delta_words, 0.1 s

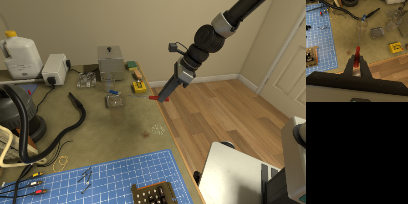R 62 395 523, -45 89 5, 11 0 99, 21. Camera 582, 4 63 78, 100 -7 0

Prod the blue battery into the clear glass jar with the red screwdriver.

R right 0 tipaway 0 close 21
